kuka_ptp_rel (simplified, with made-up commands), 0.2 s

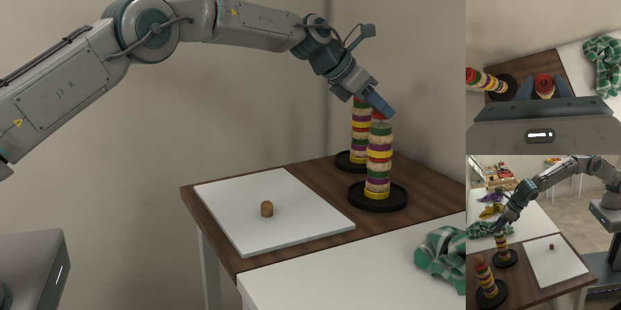R joints -32 58 -7 47 -26 38 -134, 817 338 212, 71 -1 -71, 0 -100 1, 44. Torso joints 541. Camera 395 -552 494, 11 93 -36, 99 -14 -6

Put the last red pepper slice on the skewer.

PTP_REL {A1 -0.23, A2 0.48, A3 -0.39, A4 0.90, A5 -0.39, A6 -1.21, A7 0.95}
GRIP(42.7)
